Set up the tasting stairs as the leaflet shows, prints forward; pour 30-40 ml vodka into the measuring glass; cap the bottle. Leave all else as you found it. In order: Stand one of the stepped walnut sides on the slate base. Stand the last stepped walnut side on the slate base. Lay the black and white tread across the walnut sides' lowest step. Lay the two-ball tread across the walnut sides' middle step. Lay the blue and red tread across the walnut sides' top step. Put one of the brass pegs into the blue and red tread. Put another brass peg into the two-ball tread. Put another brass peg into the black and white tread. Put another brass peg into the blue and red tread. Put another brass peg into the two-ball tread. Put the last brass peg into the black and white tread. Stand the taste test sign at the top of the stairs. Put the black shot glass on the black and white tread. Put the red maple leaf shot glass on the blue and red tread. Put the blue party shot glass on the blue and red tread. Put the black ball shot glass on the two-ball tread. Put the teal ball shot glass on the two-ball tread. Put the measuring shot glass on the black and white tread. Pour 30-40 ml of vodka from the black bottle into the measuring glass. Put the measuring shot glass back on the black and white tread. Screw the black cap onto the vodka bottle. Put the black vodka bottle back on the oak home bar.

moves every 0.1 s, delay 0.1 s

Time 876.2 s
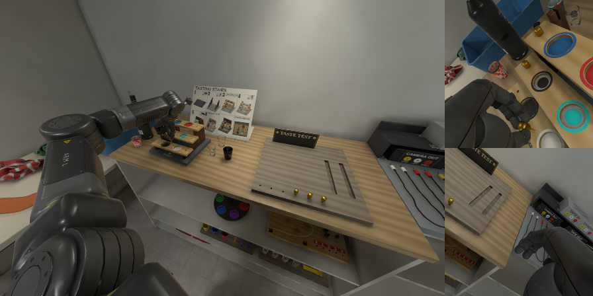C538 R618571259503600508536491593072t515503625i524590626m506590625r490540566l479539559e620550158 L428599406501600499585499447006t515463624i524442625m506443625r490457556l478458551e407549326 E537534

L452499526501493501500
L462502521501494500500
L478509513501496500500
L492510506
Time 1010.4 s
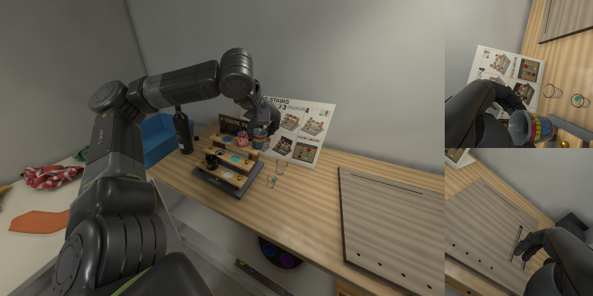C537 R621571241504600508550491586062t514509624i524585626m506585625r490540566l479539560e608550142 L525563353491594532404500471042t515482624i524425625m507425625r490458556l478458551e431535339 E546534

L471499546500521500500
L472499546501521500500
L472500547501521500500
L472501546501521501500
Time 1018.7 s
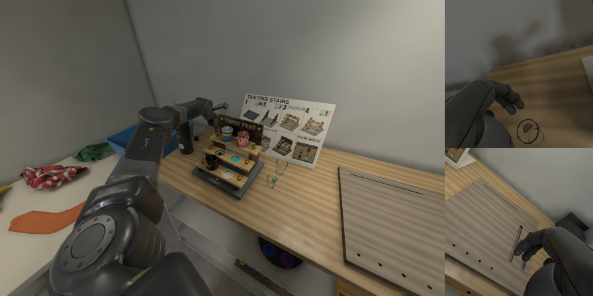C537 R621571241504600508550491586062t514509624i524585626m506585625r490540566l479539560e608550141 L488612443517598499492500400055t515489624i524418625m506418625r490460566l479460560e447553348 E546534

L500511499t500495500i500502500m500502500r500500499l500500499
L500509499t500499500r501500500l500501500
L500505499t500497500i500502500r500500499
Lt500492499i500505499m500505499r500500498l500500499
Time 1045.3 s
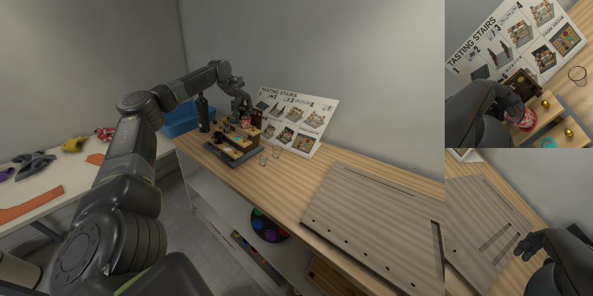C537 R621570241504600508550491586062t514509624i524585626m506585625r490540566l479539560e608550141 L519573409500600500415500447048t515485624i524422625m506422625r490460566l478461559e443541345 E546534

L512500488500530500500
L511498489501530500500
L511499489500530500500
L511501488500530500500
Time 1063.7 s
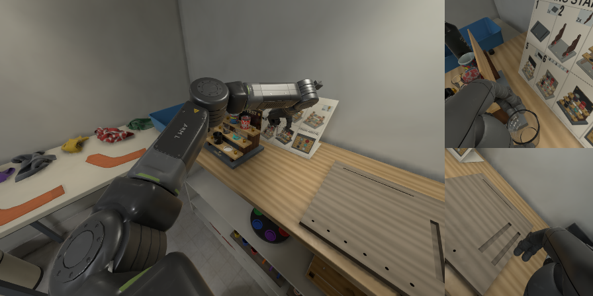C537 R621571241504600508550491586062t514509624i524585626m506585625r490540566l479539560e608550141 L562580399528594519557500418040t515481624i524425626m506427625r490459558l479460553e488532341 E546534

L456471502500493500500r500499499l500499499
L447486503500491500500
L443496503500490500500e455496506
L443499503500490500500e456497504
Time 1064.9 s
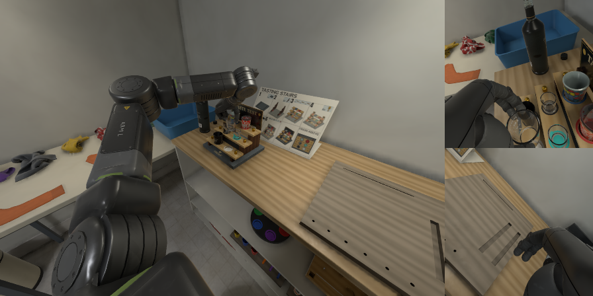C537 R622571241504600508550491586062t514509624i524585626m506585625r490540566l479539560e608550141 L504576401520594528582500442040t515481624i524425626m506427625r490458556l478458551e442533343 E546534

L499548500e500517505
L500540499e500519505
L500524499e501516504
Le499506501
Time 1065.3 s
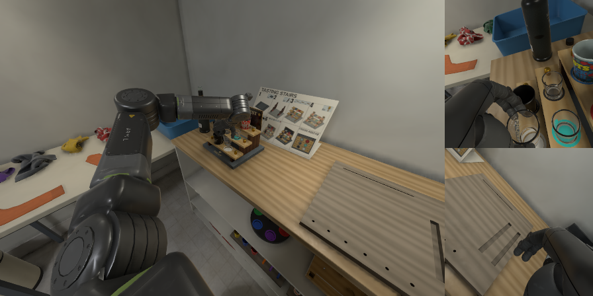C537 R622571241504600508550491586062t514509624i524585626m506585625r490540566l479539560e608550141 L501596401519594528582500443040t515481624i524425626m506427625r490458556l478458551e441540344 E546534

hold
hold
hold
hold
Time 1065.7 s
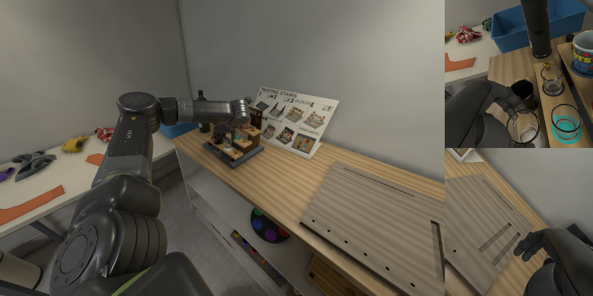C537 R622571241504600508550491586062t514509624i524585626m506585625r490540566l479539560e608550141 L501598401519594528582500443040t515481624i524425626m506427625r490458556l478458551e441541345 E546534

L500500500
hold
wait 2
L501502500
L501506500500500501500
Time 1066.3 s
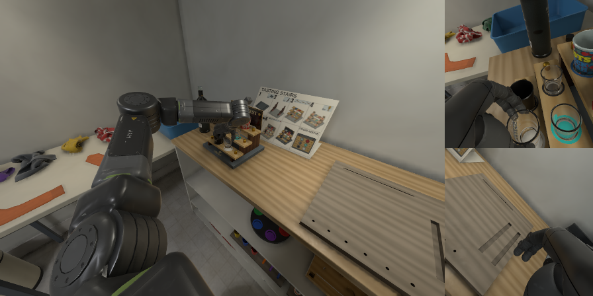C537 R621571241504600508550491586062t514509624i524585626m506585625r490540566l479539560e608550141 L501598401519594528582500443040t515481624i524425626m506427625r490458556l478458551e441541345 E546534

L501507500
L500506499
L500504499
L499504499
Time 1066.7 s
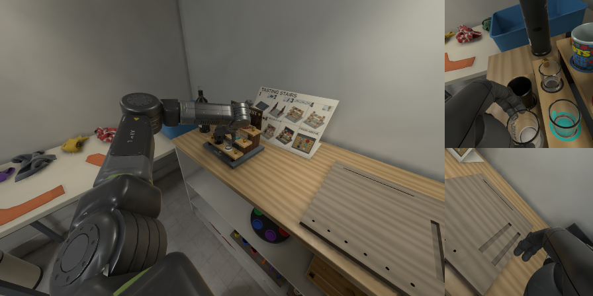C537 R621571241504600508550491586062t514509624i524585626m506585625r490540566l479539560e608550141 L502601401518594528582501443040t515481624i524425626m506427625r490458556l478458551e442542345 E546534

L500503500
L500502500
L500501500t502486497r500499499
hold
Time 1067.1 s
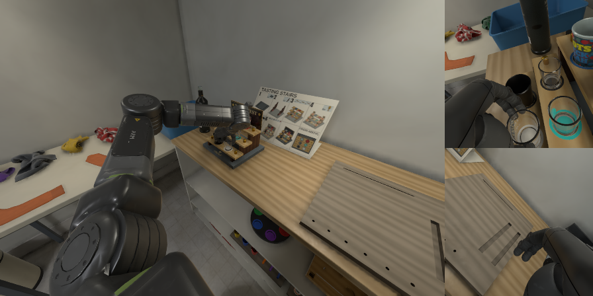C537 R621571241504600508550491586062t514509624i524585626m506585625r490540566l479539560e608550141 L502603401519594528582501443040t515481624i524425626m506427625r490458556l478458551e442543345 E546534

hold
L500501500
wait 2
Lt501493499i500504499m500503499
Lt499500500i500501500m500501500
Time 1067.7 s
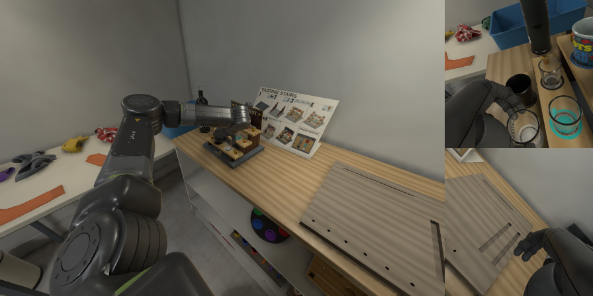C537 R622571241504600508550491586062t514509624i524585626m506585625r490540566l479539560e608550142 L502603401519594528582501443041t516482624i524425625m506427625r490457556l478458551e442543346 E546534

Lt500501500i500499500m500499500
Lt500501500i500498500m500498500
L500500500t500502500i500497500m500497500
Lt500503500i500497500m500497500
Lt500508500i500492500m500491500r500502504l500501503
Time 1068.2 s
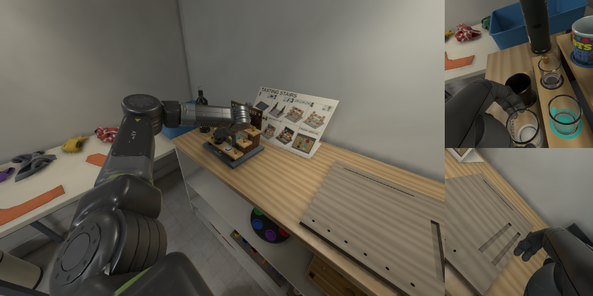C537 R621571241504600508550491586062t514509624i524585626m506585625r490540566l479539560e608550141 L502603401518594528582501443046t515484624i524422625m506424625r490457556l478458551e442543345 E546534

Lt500506500i500494500
Lr500502507l501502506
Ll500501504
Ll500500503
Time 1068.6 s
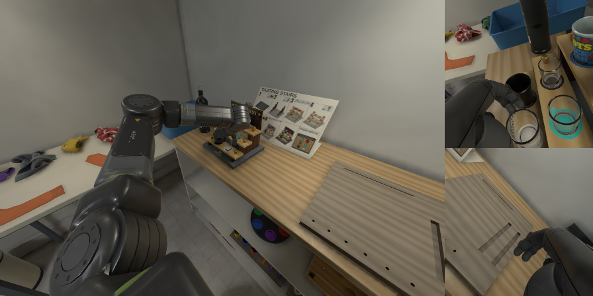C537 R621571241504600508550491586062t514509624i524585626m506585625r490540566l479539560e608550141 L502603401518594528582501443059t515490624i524416626m506416625r490459561l478460555e442543345 E546534

Lr500500502l500500502
Lr500500502
Ll501500502
L500497499r500500502
L500493499
L500485500l500501501
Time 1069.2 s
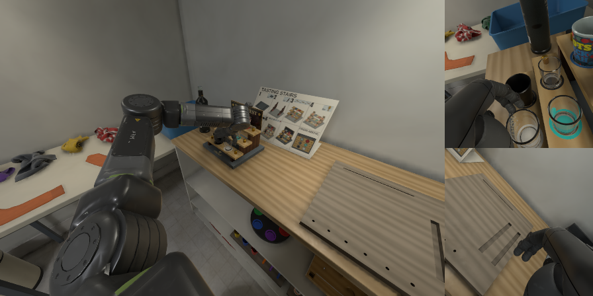C537 R621571241504600508550491586062t514509624i524585626m506585625r490540566l479539560e608550141 L502603401518594528582501443059t515491624i524416625m506416625r490459565l479460559e442543345 E546534

L499476500
L501474494500505501500
L503479484501516503500e484494494
L505485477501524505500e477496492
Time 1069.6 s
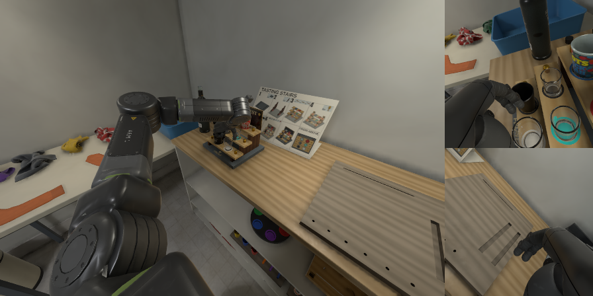C537 R621571241504600508550491586062t514509624i524585626m506585625r490540566l479539560e608550141 L502595400519594528581501441059t515491624i524416625m506416625r490459566l479461560e441541344 E546534

L505488475501527506500
L506489474502527506500
L506488475502527505500
L506488475501527505500
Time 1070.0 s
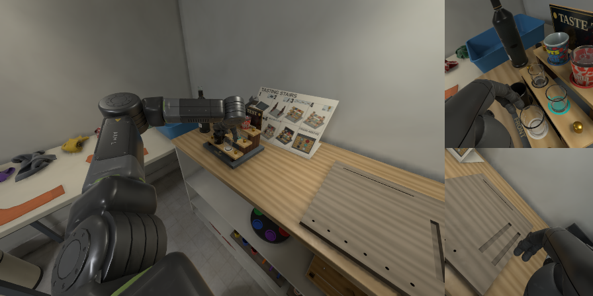C537 R622571241504600508550491586062t514509624i524585626m506585625r490540566l479539560e608550141 L505589390520595522554508416059t515491624i524416625m506416625r490459566l478461560e431541341 E546534

L506488475501528505500
L506488475501528505500
L506488475502527506500
L507488475502527506500
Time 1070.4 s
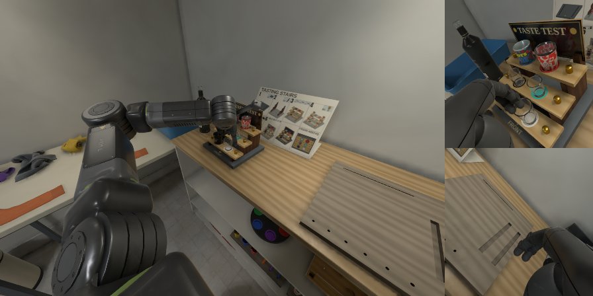C537 R622571241504600508550491586062t514509624i524585626m506585625r490540566l479539560e608550141 L507585381521596517521512403059t515491624i524416625m506416625r490459566l478461560e422545338 E546534

L507488475501527505500
L507488475501527505500
L507488475501528505500
L507489476501527505500
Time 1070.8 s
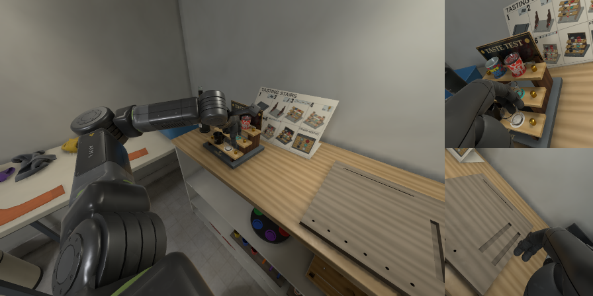C537 R622571241504600508550491586062t514509624i524585626m506585625r490540566l479539560e608550142 L510580369518598511476515404060t515491624i524416625m506416625r490459566l478461560e417548335 E546534

L507489475501527505500
L507488475502527506500
L507488475502527506500e499496498
L507488475501528505500e499494498
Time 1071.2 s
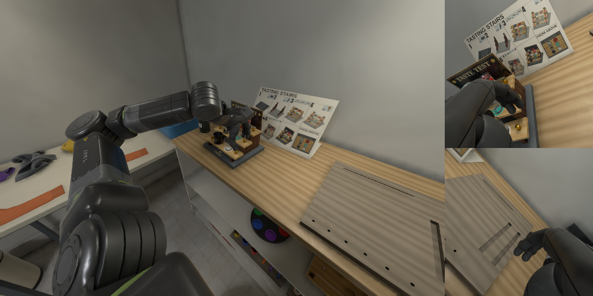C537 R622571241504600508550491586062t514509624i524585626m506585625r490540566l479539560e608550142 L512576360514599507444514418060t515491624i524416625m506416625r490459566l478461560e415550333 E546534

L507488475501528505500
L505491481501521504500
L503495490500511502500
hold
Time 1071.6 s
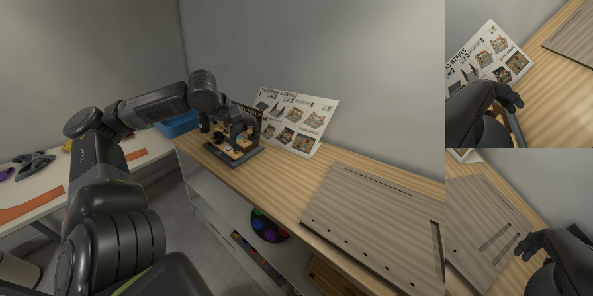C537 R622571241504600508550491586062t514509624i524585626m506585625r490540566l479539560e608550142 L515571348508600505415509448060t515491624i524416625m506416625r490459566l478461560e415547333 E546534

hold
hold
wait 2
L500501501
hold
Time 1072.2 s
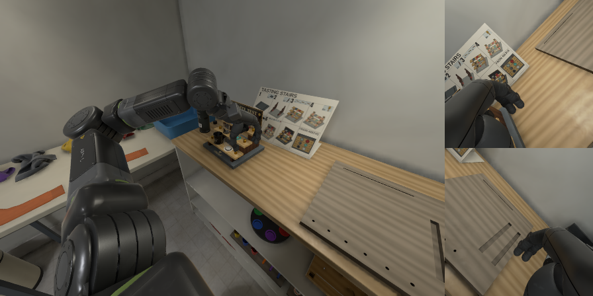C537 R622571241504600508550491586062t514509624i524585626m506585625r490540566l479539560e608550142 L515571348508600504413509451060t515491624i524416625m506416625r490459566l478461560e415547333 E546534

hold
hold
B500502502
B502508508
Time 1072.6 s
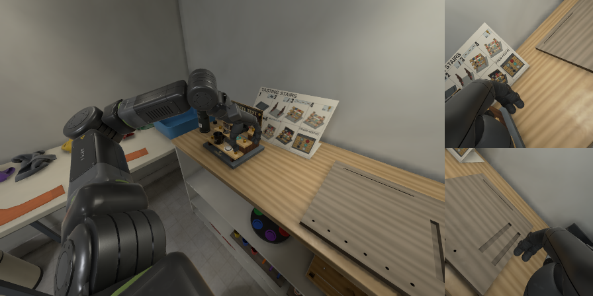C537 R622571241504600508550491586062t514509624i524585626m506585625r490540566l479539560e608550142 L515571348508600504413509451060t515491624i524416625m506416625r490459566l478461560e415547333 E546534

B504516517
L499500504500500500500 B506526527
B507535536
B508542543
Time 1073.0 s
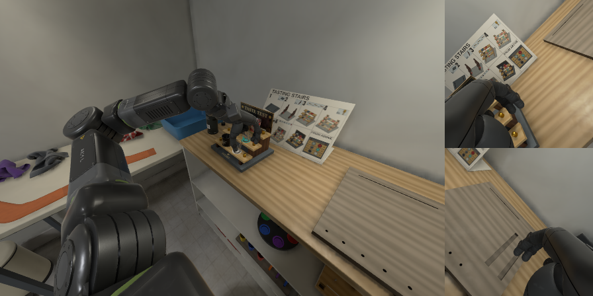C537 R621571241504600508550491586062t514509624i524585626m506585625r490540566l479539560e607550140 L515570348508600505413509451060t515491624i524416625m506416625r490459566l478461560e416547334 E546534

B509549550
B511555557
B511560562
B511563566
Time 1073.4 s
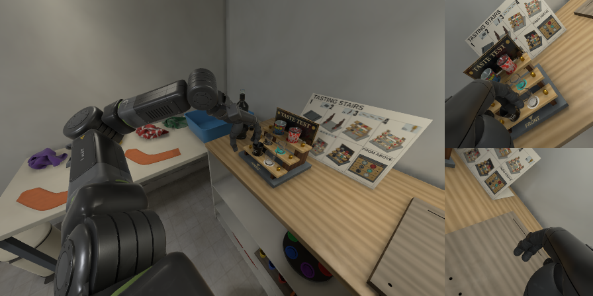C537 R621571241504600508550491586062t514509624i524585626m506585625r490540566l479539560e608550137 L515571348508600504413509451060t515491624i524416625m506416625r490459566l478461560e418547333 E546534

L499500500 B512567570
B512568571
B512569571
B511568570
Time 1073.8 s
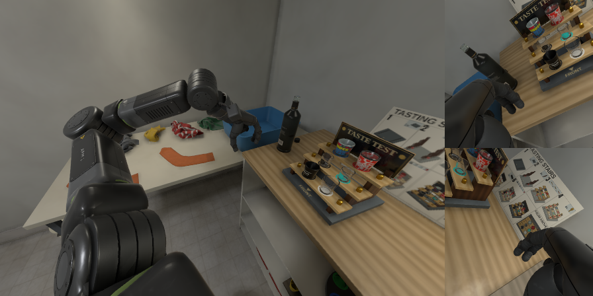C537 R621571241504600507550491586062t514509624i524585626m506585625r490540566l479539560e608550135 L515571348508600504413509451060t515491624i524416625m506416625r490459566l478461560e419547332 E546534

B511566569
B511561564
B511556558
B510551553
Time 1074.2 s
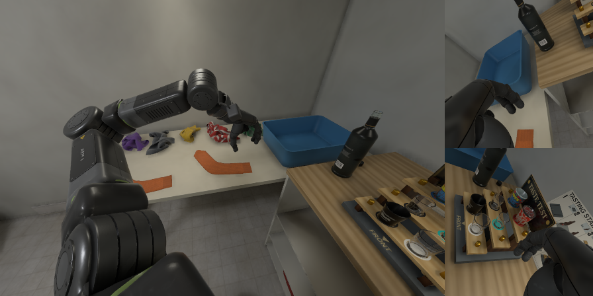C538 R622571241504600507550492586062t514509624i524585626m506585625r490540566l479539560e608550136 L516571348508600504413509451060t515491624i524416625m506416625r490459566l478461560e419547331 E546534

B509546548
B507538540
B506530530
B505521522
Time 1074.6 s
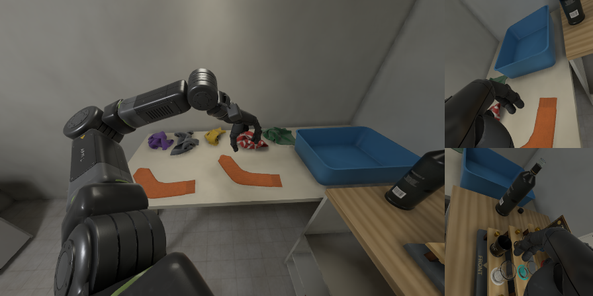C538 R622571240505600507550492586062t514509624i524585626m506585625r490540566l479539560e609550138 L516571347508600504413509451060t515491624i524416625m506416625r490459566l478461560e418547332 E546534

B503512513
hold
hold
hold
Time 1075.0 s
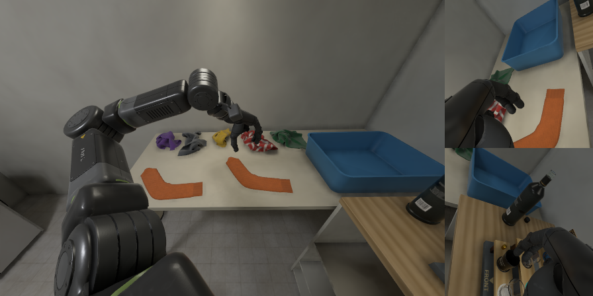C537 R622571240504600507550491586062t514509624i524585626m506585625r490540566l479539560e608550141 L516571347508600504413509451060t515491624i524416625m506416625r490459566l478461560e415547333 E546534

hold
hold
hold
hold
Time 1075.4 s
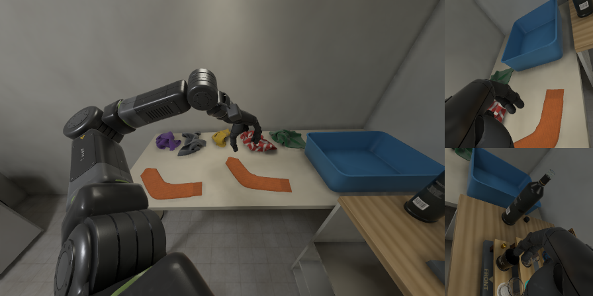C537 R622571241504600508550491586062t514509624i524585626m506585625r490540566l479539560e608550142 L515571348508600504413509451060t515491624i524416625m506416625r490459566l478461560e415547333 E546534

hold
hold
R501504500e502507502 L501504500e502508502
R501512501e504519504 L501512501e504521505
